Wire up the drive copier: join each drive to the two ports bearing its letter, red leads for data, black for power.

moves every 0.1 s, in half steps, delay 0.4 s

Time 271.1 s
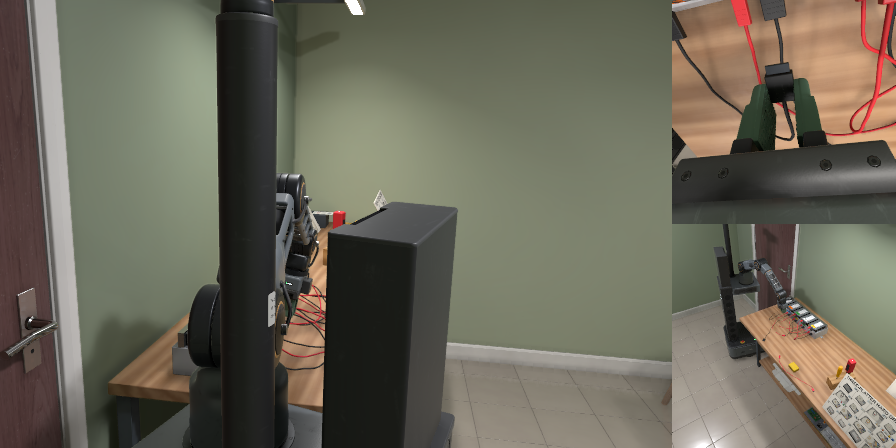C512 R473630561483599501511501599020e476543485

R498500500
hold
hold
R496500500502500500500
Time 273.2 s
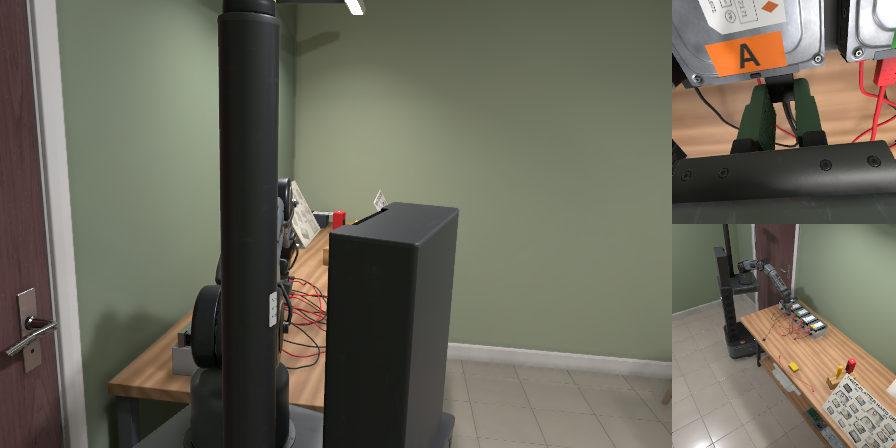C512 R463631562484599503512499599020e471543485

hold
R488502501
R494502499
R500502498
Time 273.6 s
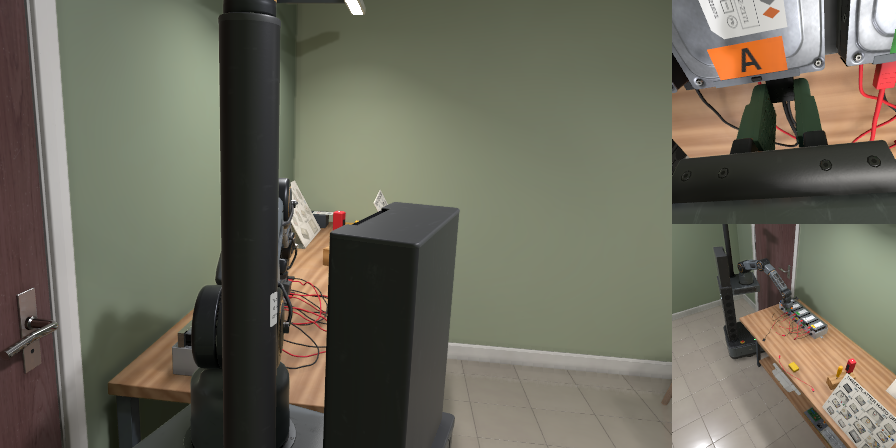C512 R463631562484599502512499599020e471544485

R504500498
hold
hold
R502500498
R504500498
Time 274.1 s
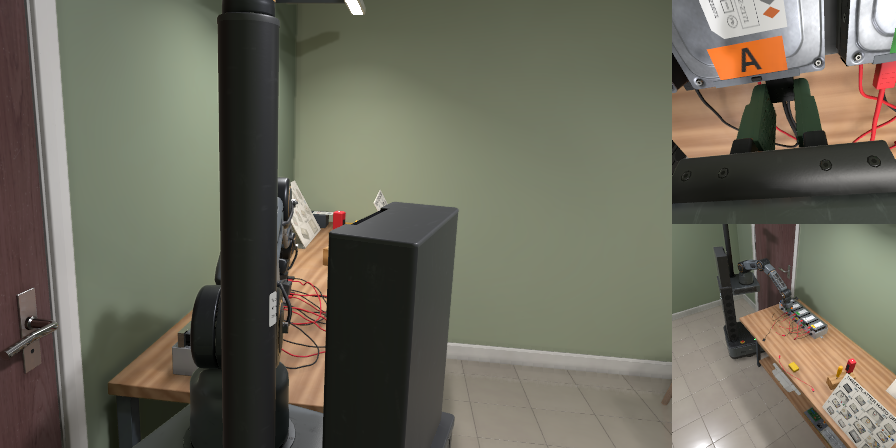C512 R463631562483599503512499599020e471543485

R504500498500500500510
R504500498500500500505
hold
hold
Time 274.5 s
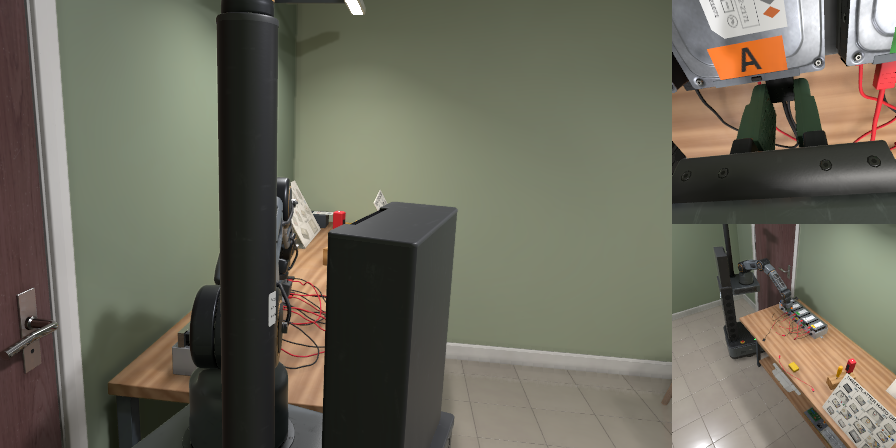C512 R463631562483598503512499599020e471544485

R498500500
R496500500
R498498500
R502488500
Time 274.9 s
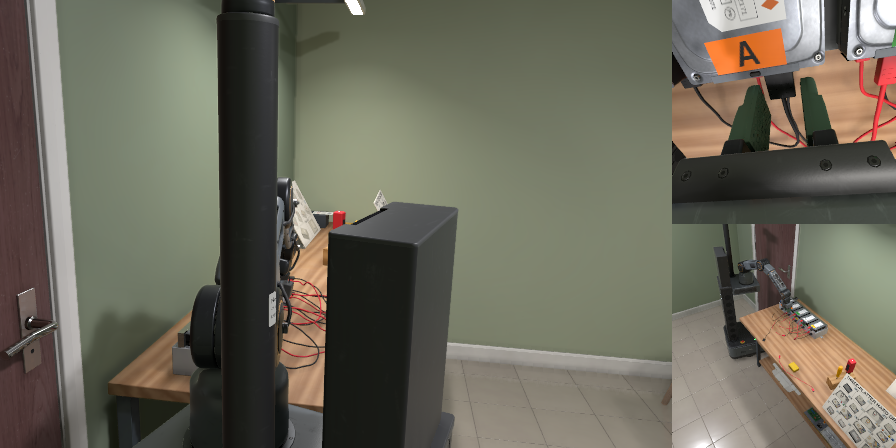C512 R464631562483598503512499599029e472543485

R506476499500498500500
R516458498500492500500
R523446493500484500500
R499448474500466500500
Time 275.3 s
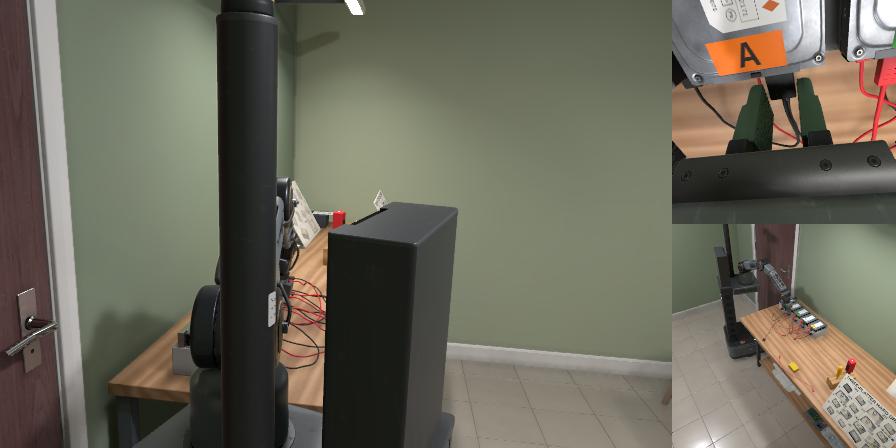C512 R464630562483598503512499599025e472543485

R467462454498452500500
R445480452498454500500
R444494459498466500500
R457500471500482500500
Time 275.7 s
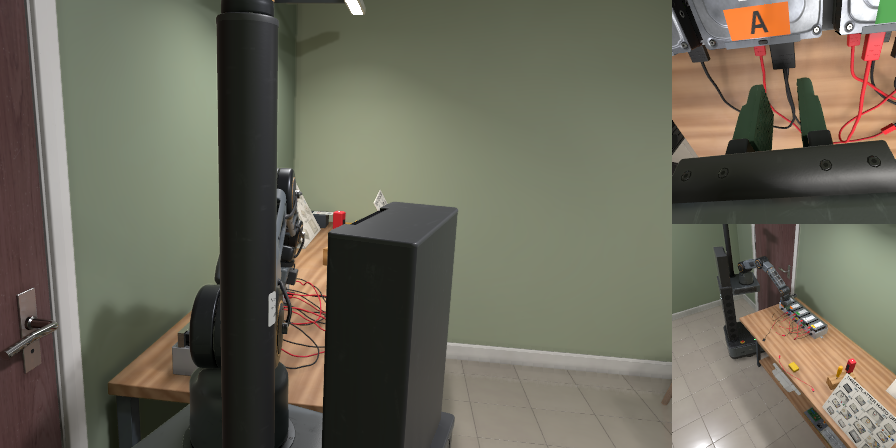C512 R466620559482598500498499600025e473536482

R472500483500494500500
R487500492
hold
hold
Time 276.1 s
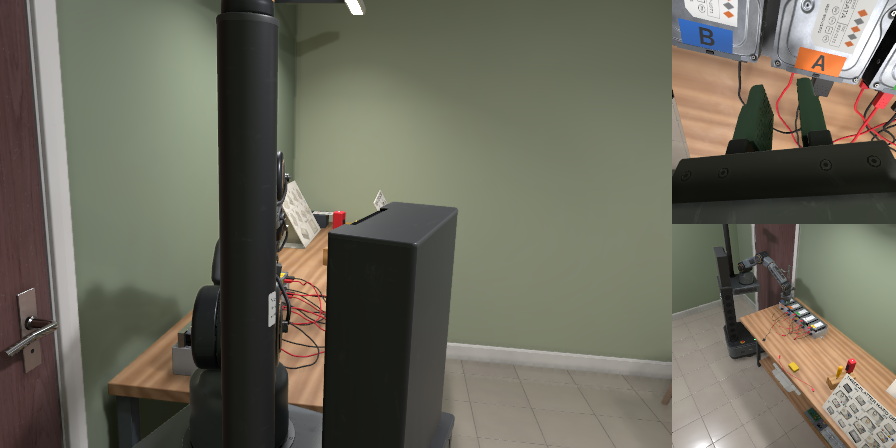C512 R455618550483598495472500596025e468530477

hold
hold
B497500495
B493500487
B488500476
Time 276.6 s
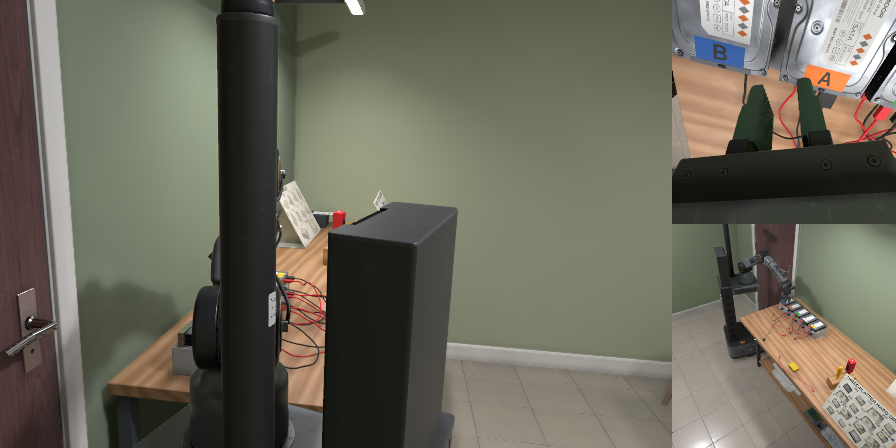C512 R453618550483598495471500596025e467529477

B482501466
R504500500 B477501458
B473501451
B469502445
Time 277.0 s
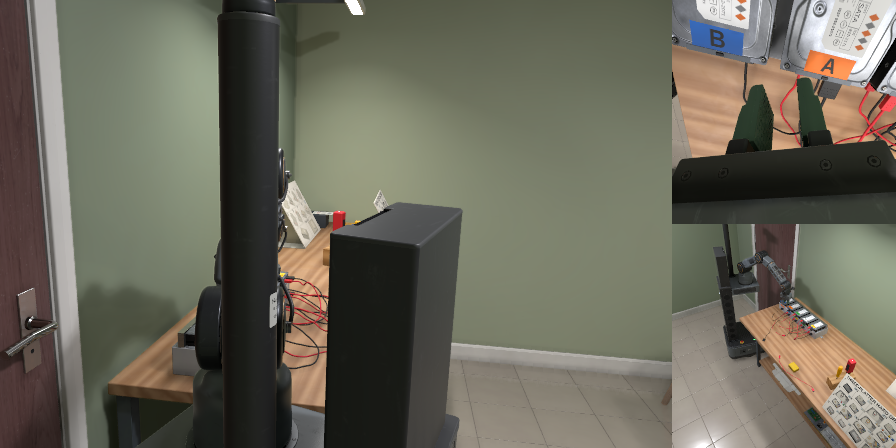C512 R461618550483598496475500597025e472529477

B466502437
R502498498 B463502432
B460503428
B458503424
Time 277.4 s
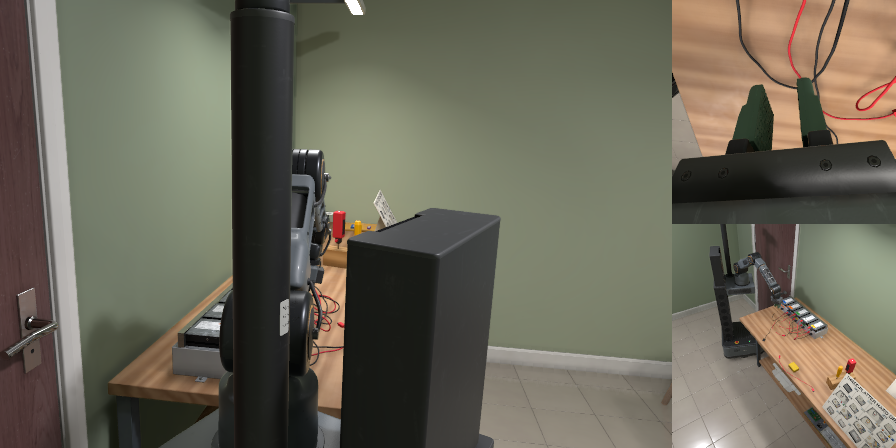C512 R493618547483598498489500599025e493529473

R502500498 B457503422
B456503422
B456504420
B457504421
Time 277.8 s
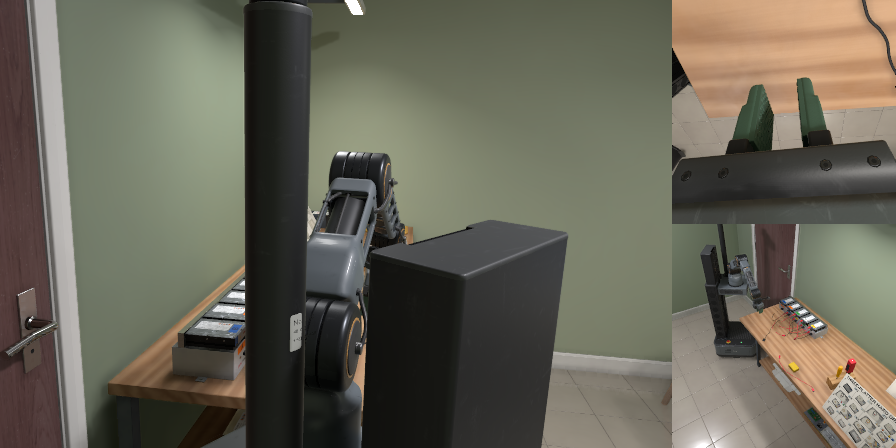C512 R539618533483598502512500599025e523529461

B458503425
B459503429
B462503431
B465503436
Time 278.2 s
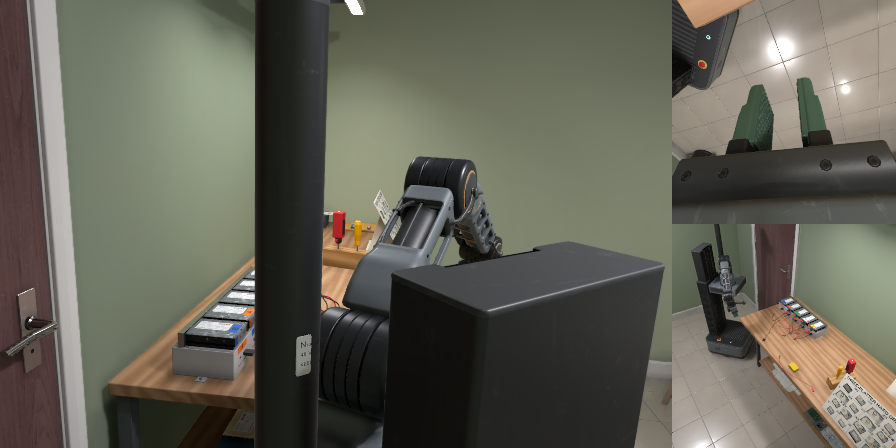C512 R586618507484598506536500593025e552529441

R498500502 B468502444
B472502452
B477502459
B481501467
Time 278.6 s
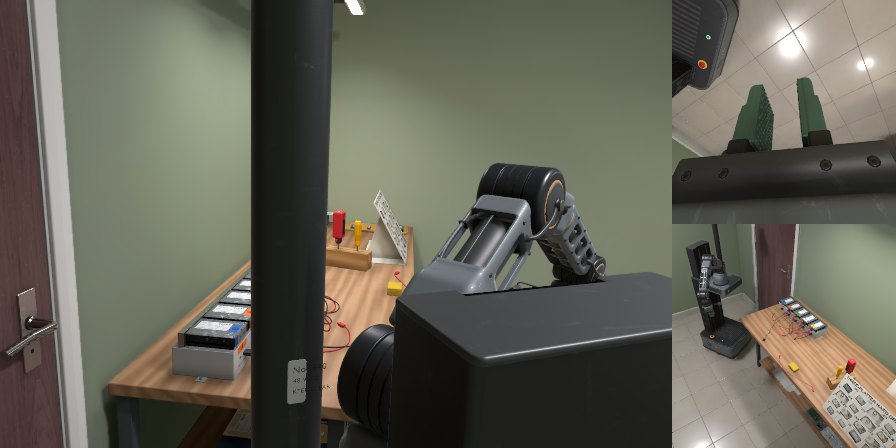C512 R619618475485598510555500584025e572529419

R498500502 B486501476
B491501483
R498500504
B502501493
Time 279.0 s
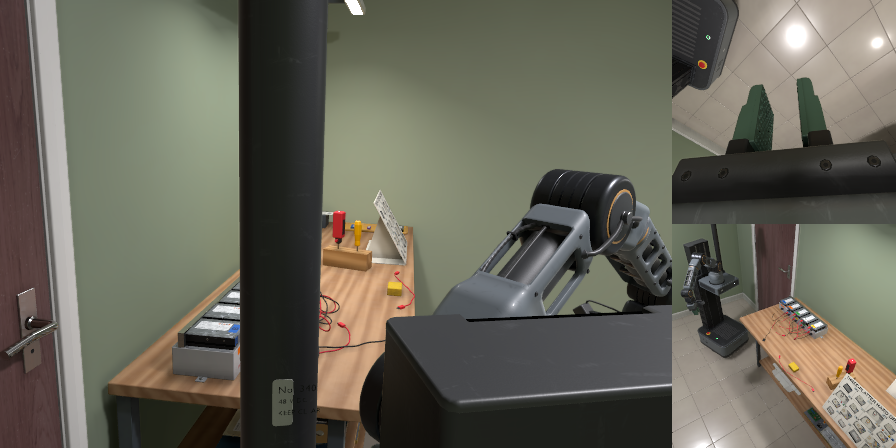C512 R636618452487598512565500576025e582529402

B508501486
B513501473
R502500500 B518500461
R502500498 B523500451
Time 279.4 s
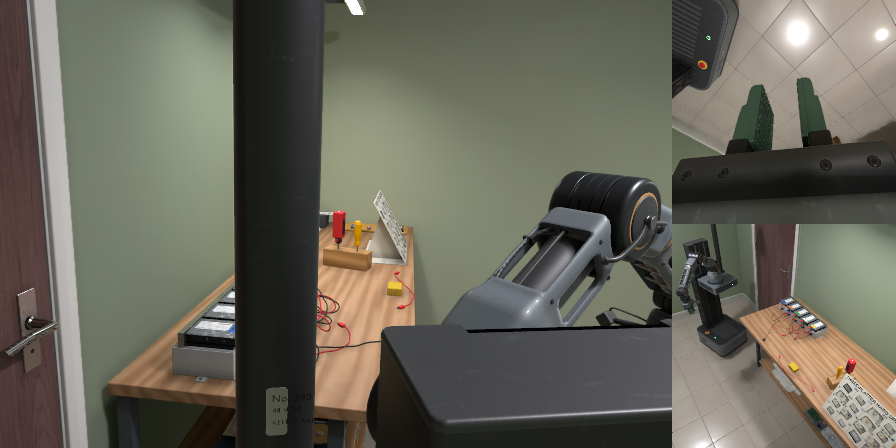C512 R639617448487598512567500574025e584529399

B528499443
B532498434
B536498426
R502500498 B539497423
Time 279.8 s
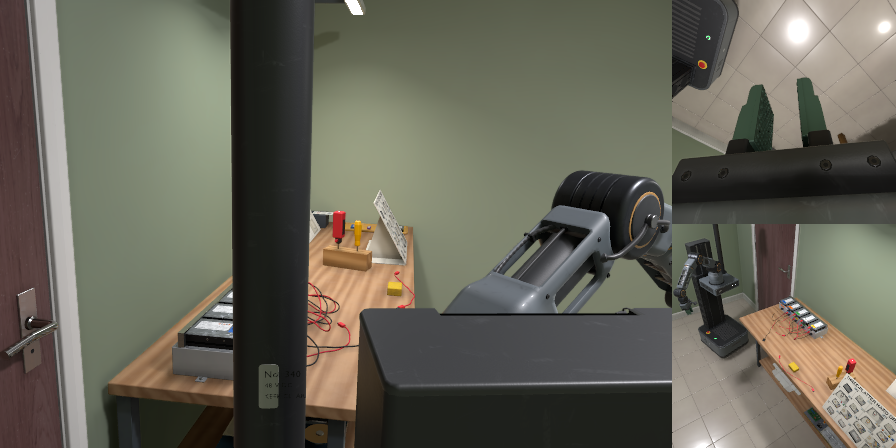C512 R647617445488598513574500568025e587529402

B541497419
B542496416
B544496415
B544496415
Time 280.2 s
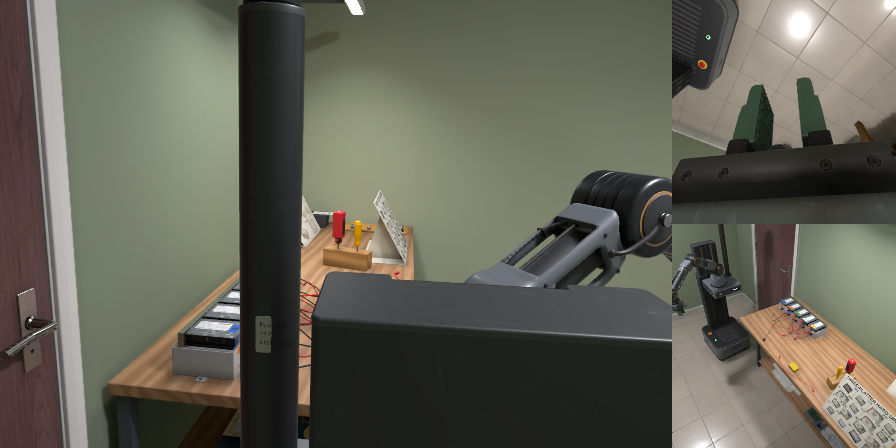C512 R663617437491598515585500552025e596529406

B543496418
B542496420
B541496425
B539496430
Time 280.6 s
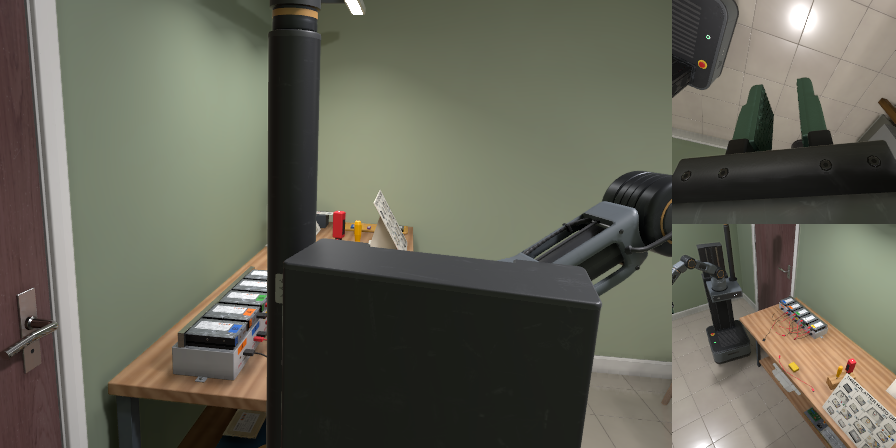C512 R680617422495598517596500530025e608529407

B535496437
R500500500 B530497446
B526497457
R500500502 B522498465
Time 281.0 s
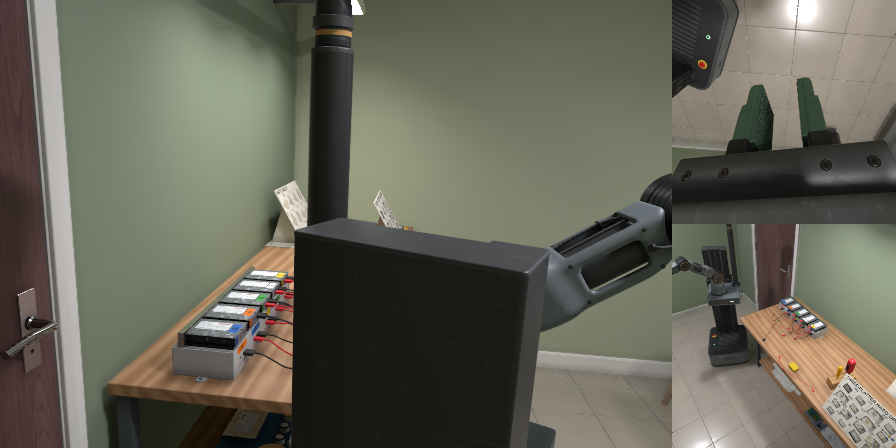C512 R693617404499598517600500507025e619529407

B517498473
B511498482
B505498491
R498500502 B504498500
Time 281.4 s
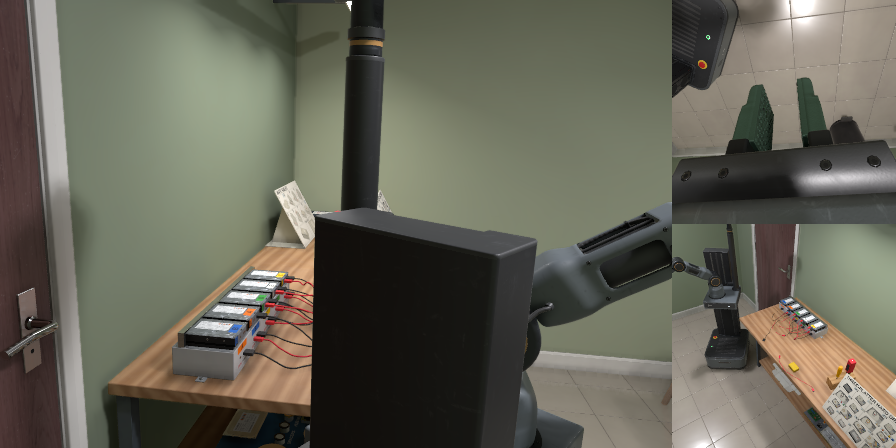C512 R699618391501598517600500491025e627529405

B510498508
R502500502 B519499520
B529499535
R502500504 B538501548
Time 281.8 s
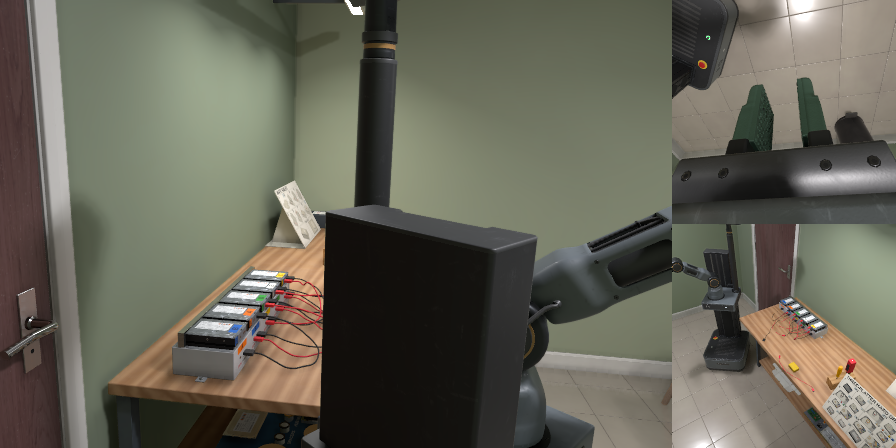C512 R701618389502598517599500488025e629529405

B547502558
R502500504 B554503566
B559504570
R500500502 B563505574
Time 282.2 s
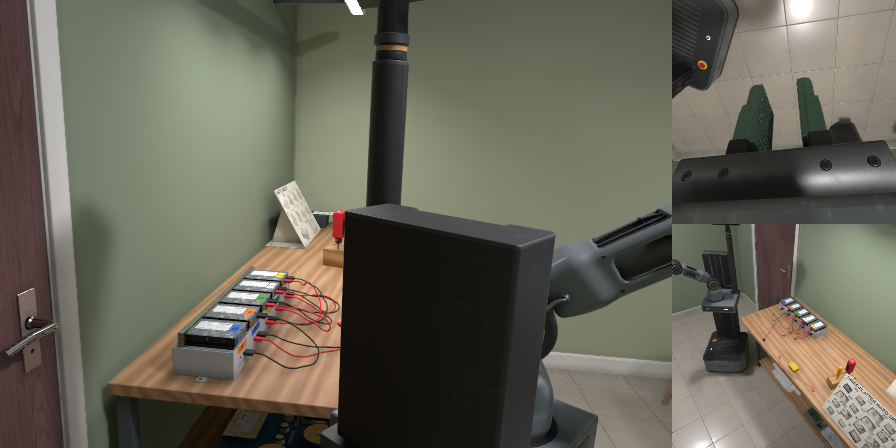C512 R710617407501598518600500495025e638529419

B566505575
B568506575
B568506575
B566506571
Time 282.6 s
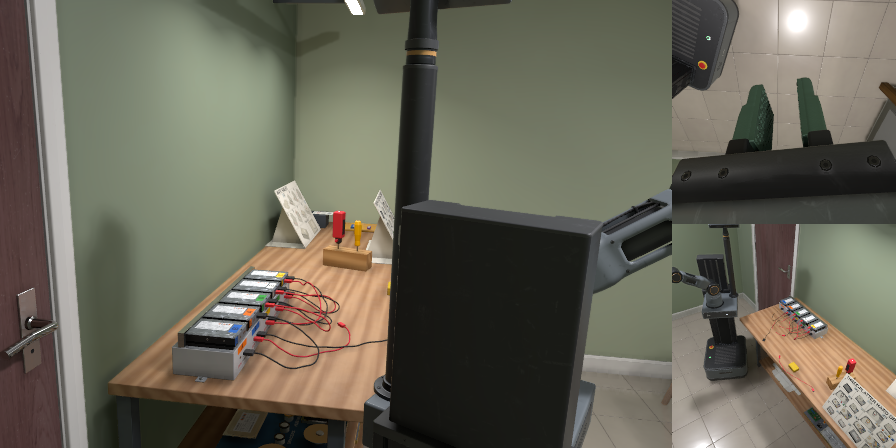C512 R726618456498598517599500514025e652529453

B563506565
B558505559
B552504551
B545504543
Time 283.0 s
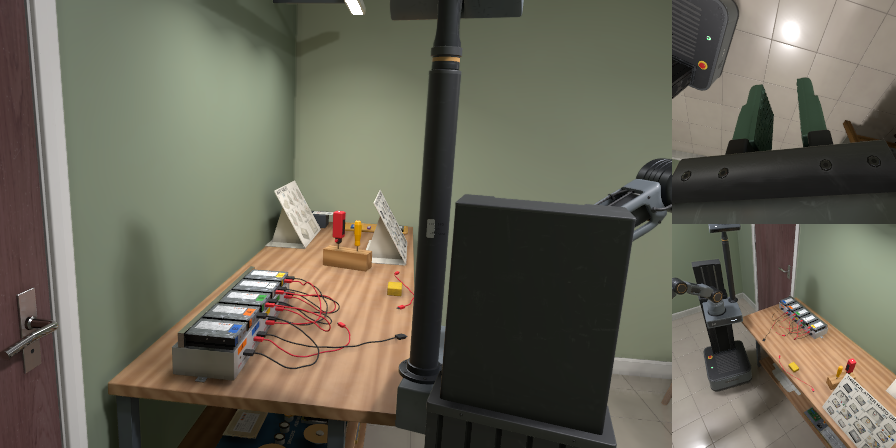C512 R732618514494598516594500535025e661529495

B537503535
R500498496 B528503525
B518502514
R501500494 B508502505
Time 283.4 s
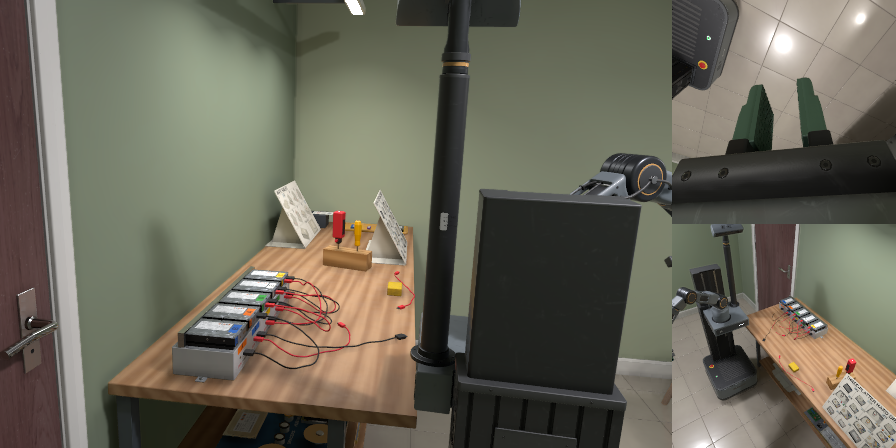C512 R728618560491598515586500551025e661529529

R500500496
hold
hold
hold
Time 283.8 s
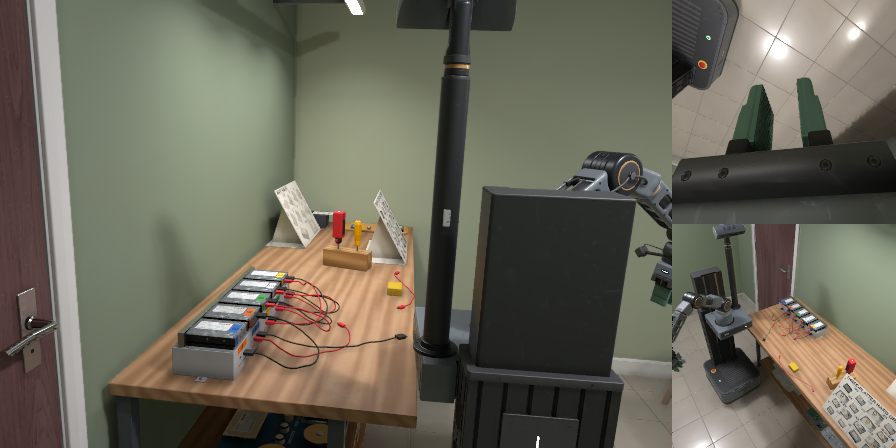C512 R726618575490599514583500555025e660529541

hold
hold
hold
hold
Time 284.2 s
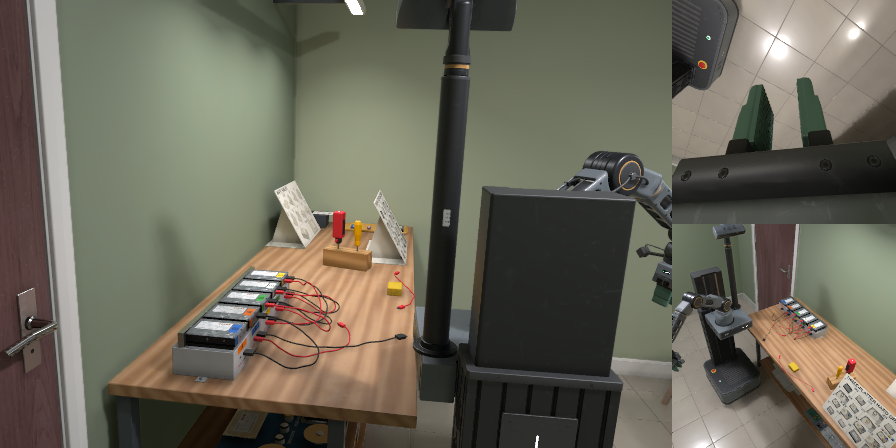C512 R726618575490598515583500555025e660529540

hold
R489500505500500500503 B500500500
R475502511
R453504523500494500500
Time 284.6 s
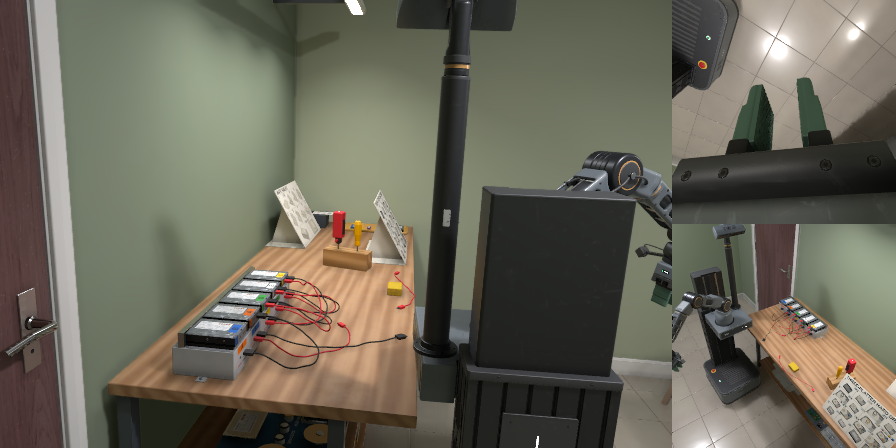C512 R726618575490598515583500555025e660529541

R432506533500488500500
R409508542500482500500
R394510546500476500500
R388510550500472500500
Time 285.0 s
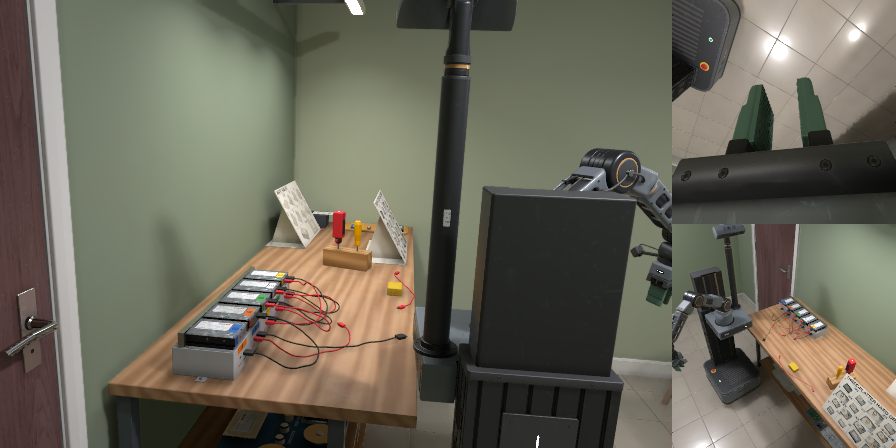C512 R720618577490598514582500557025e658526542

R388510550500470500500
R388512550500468500500
R390512550500466502500
R390510550500464502500
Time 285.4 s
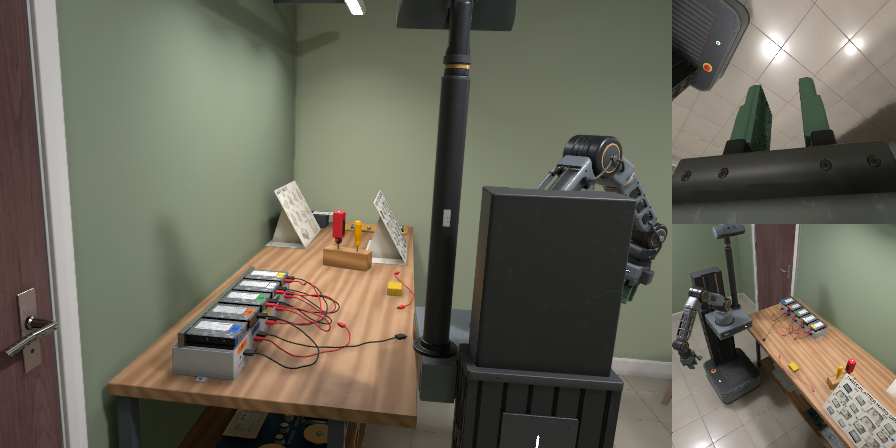C512 R698620587488599512571500570028e647519546

R390510550500462500500
R390510550500460500500
R392510550502460502500
R390512550502460502500
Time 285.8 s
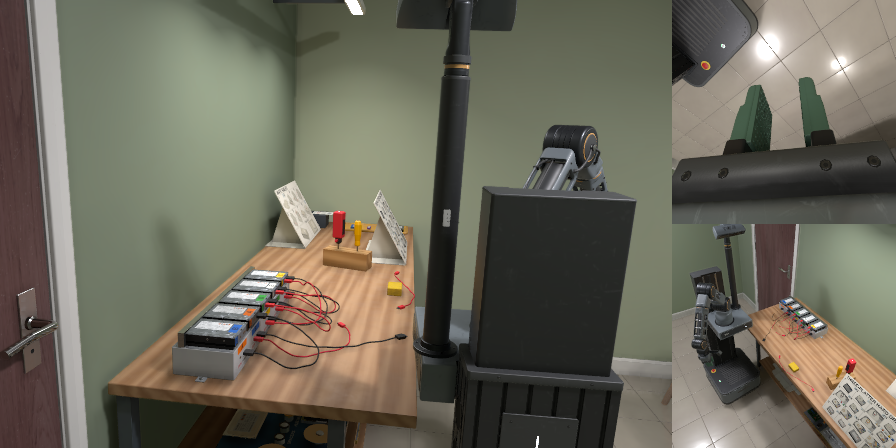C512 R673623598485599509551500586028e637514552

R392510548500460502500
R392510548500458502500
R390510550500458500500
R391512552500460500500
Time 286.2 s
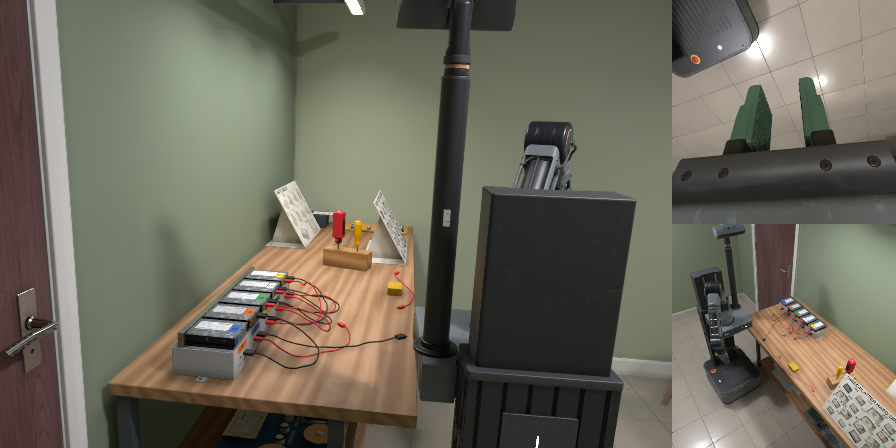C512 R649625609483599504523500597028e627514558

R389512552502460502500
R392512550502460502500
R392510550500462500500
R391510552500464500500
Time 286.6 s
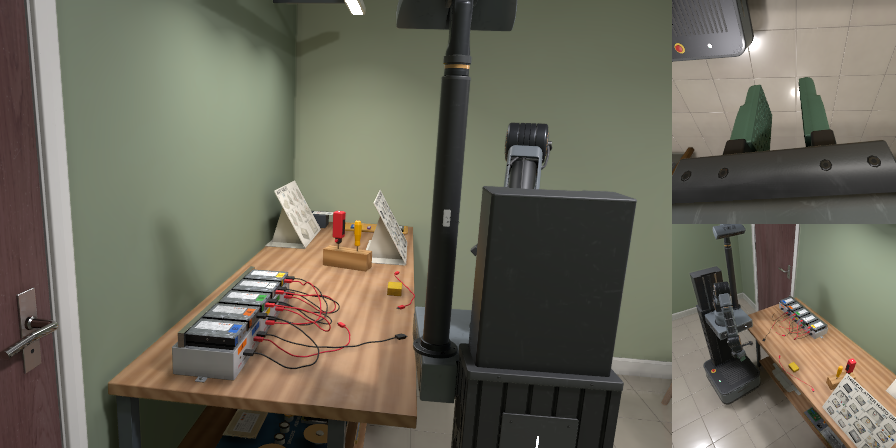C512 R624628619483599498491501600028e616516566

R391512552500464502500
R389512552500466502500
R389512552500470502500
R389512552502472500500
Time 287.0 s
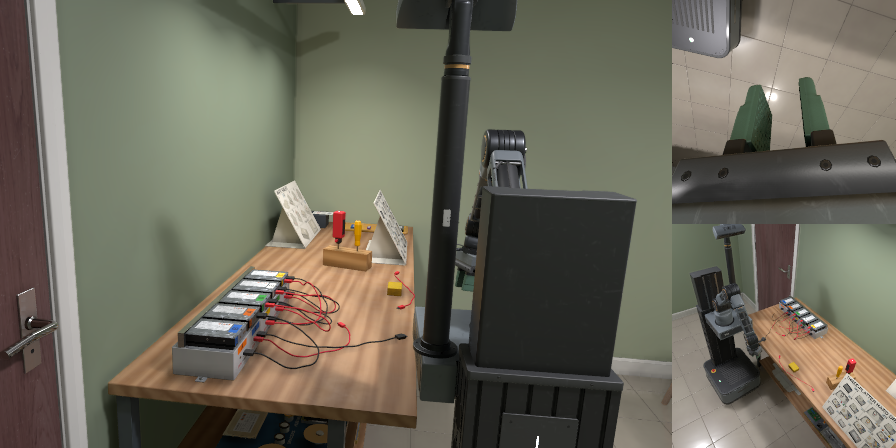C512 R600630630485599493463501593028e604521574

R396516551502476500500
R417532539500482502500
R443544528500486502500
R472542515
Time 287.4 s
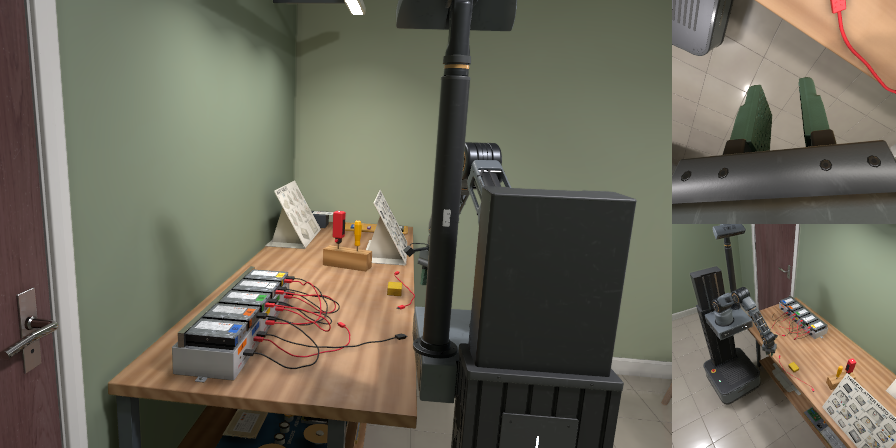C512 R576633641486599490441501581028e591531581

R493530505
R502516502
hold
hold
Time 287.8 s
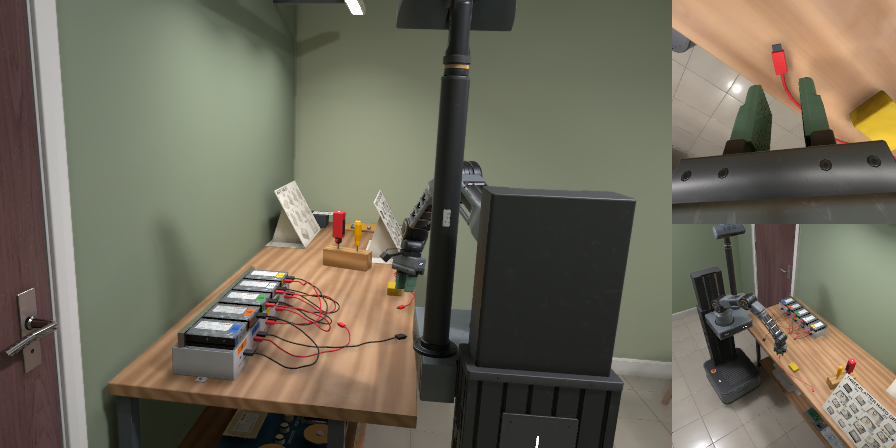C512 R562641647487598488433501574028e584542586

hold
R502504498500500500494
R502510496
R505520493
R505528491
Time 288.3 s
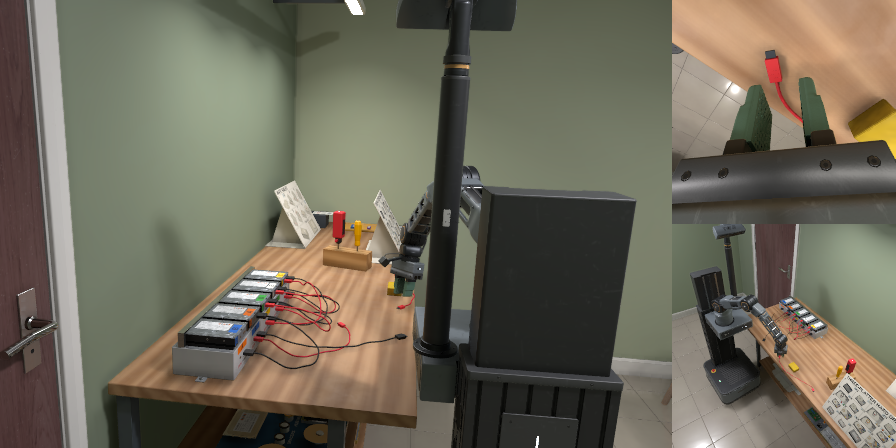C512 R562643647487598488433500574028e584544586

R505534491500502500500
R503532494
R502524498
R502514500
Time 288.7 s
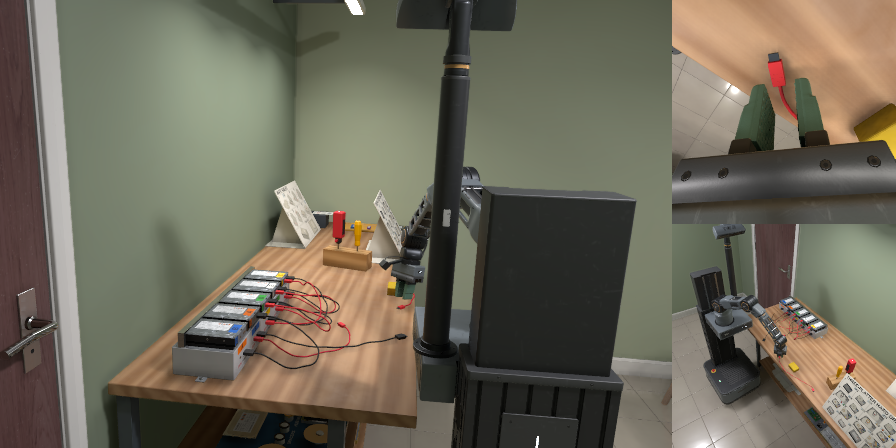C512 R563647646487598488433500574022e584545587

R500506500
R500502500500500500478
hold
hold
